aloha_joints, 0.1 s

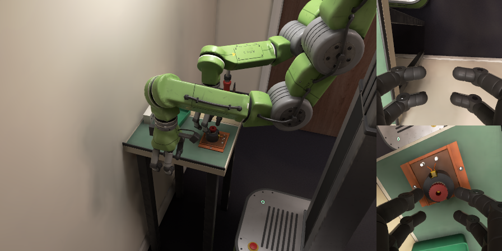R joints -41 0 25 69 142 115 113, 390 73 64, 0 0 -100, 34 94 0, 39, tips 18 -28 146, 18 28 146, -18 28 146, -18 -27 147. L joints 20 4 4 97 131 132 24, 435 326 100, 0 0 -100, -4 100 0, 31, tips 18 23 131, 18 -23 131, -18 -22 130, -18 23 130. Torso joints 834. Base. Camera 168 885 761, 27 -72 -64, -94 -34 0
[0.344, 0.073, 0.066, 1.692, 2.295, 2.307, 0.417, 0.24, 0.018, 0.023, 0.131, 0.018, -0.023, 0.131, -0.018, -0.022, 0.130, -0.018, 0.023, 0.130, -0.720, -0.003, 0.438, 1.197, 2.478, 2.001, 1.971, 0.31, 0.018, -0.028, 0.146, 0.018, 0.028, 0.146, -0.018, 0.028, 0.146, -0.018, -0.027, 0.147, 0.834, 0.000, 0.000, 0.000]

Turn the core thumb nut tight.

[0.344, 0.072, 0.066, 1.693, 2.295, 2.307, 0.417, 0.24, 0.018, 0.023, 0.131, 0.018, -0.024, 0.131, -0.018, -0.022, 0.130, -0.018, 0.022, 0.130, -0.719, -0.051, 0.512, 1.248, 2.413, 2.118, 1.905, 0.31, 0.018, -0.028, 0.146, 0.018, 0.028, 0.146, -0.018, 0.028, 0.146, -0.018, -0.028, 0.146, 0.834, 0.000, 0.000, 0.000]
